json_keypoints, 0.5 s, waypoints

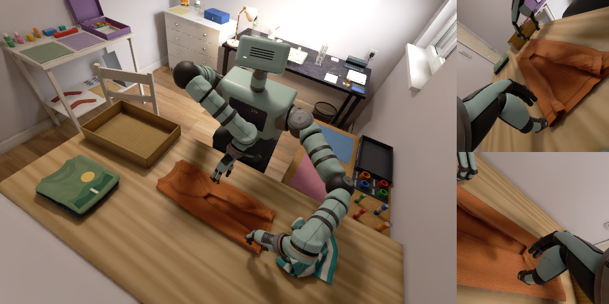R 427 65 91, 0 0 -100, 93 -36 0, 37, tips 12 14 105, 18 64 105, 3 64 105. L 567 294 54, 0 0 -100, -1 100 0, 36, tips 12 -15 104, 18 -64 105, 4 -64 105. Base. Camera 873 245 794, -62 -24 -75, -49 86 12
{"right": {"points": [427.2, 64.9, 210.6, 400.1, 75.5, 90.7, 453.3, 55.0, 90.5], "thumb": [12.2, 14.4, 104.6], "index": [17.7, 63.9, 105.3], "middle": [3.2, 64.2, 105.3]}, "left": {"points": [566.7, 294.5, 174.1, 567.1, 322.6, 54.0, 567.4, 266.3, 54.1], "thumb": [12.5, -14.8, 104.4], "index": [17.8, -63.7, 105.3], "middle": [3.7, -63.8, 105.4]}, "base": [0.0, 0.0, 0.000]}

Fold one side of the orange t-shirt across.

{"right": {"points": [414.4, 141.0, 214.0, 386.2, 135.8, 94.0, 442.3, 147.7, 94.0], "thumb": [12.3, 14.9, 104.6], "index": [17.7, 64.9, 105.3], "middle": [3.2, 64.3, 105.3]}, "left": {"points": [567.5, 291.7, 170.4, 567.9, 320.2, 50.4, 568.2, 263.0, 50.5], "thumb": [12.5, -13.8, 104.4], "index": [17.7, -63.8, 105.2], "middle": [3.7, -64.8, 105.4]}, "base": [-0.1, 0.0, 0.000]}
